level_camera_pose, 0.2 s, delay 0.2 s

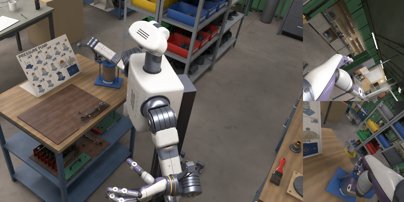R -255 1148 1784, 8 100 -1, 13 0 99, 13, tips 17 27 106, 17 66 108, 6 43 74, -10 40 66, -22 39 59. L -12 731 529, -90 -15 40, 41 -3 91, 96, tips 15 12 123, 21 -106 124, 4 -106 125, -13 -107 122, -28 -104 102. Base. Camera 1324, 7 63 77, 99 -11 0
R436787696508600499513500599013t500500500i500500500m500500500r500500500l500500500 L497683382410485540541497591096t500500500i500500500m500500500r500500500l500500500 B500500500

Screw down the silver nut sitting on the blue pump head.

R441787696508600499513500599012l501500500
